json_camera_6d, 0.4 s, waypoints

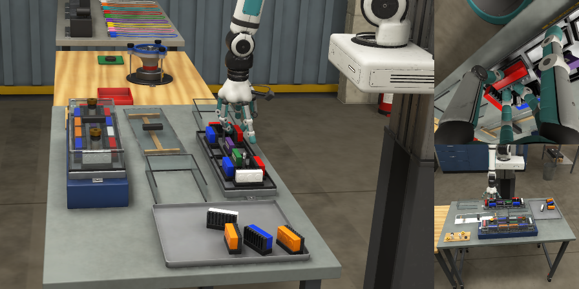R 50 -49 2071, -5 91 41, -98 3 -18, 23, tips 0 -21 146, 95 -31 143, 11 15 146, -11 15 146, -89 -29 145. Base. Camera 1583, 5 -94 -35
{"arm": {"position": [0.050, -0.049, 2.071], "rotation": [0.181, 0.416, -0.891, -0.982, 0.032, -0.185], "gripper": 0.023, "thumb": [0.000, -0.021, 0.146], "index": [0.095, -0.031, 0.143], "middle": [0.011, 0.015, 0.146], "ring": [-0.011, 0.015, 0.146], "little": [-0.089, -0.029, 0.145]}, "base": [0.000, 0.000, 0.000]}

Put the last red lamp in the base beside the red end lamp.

{"arm": {"position": [0.052, -0.046, 2.073], "rotation": [0.181, 0.415, -0.891, -0.982, 0.028, -0.187], "gripper": 0.010, "thumb": [0.000, -0.020, 0.145], "index": [0.096, -0.031, 0.142], "middle": [0.012, 0.013, 0.146], "ring": [-0.011, 0.014, 0.145], "little": [-0.090, -0.029, 0.145]}, "base": [0.000, 0.000, 0.000]}
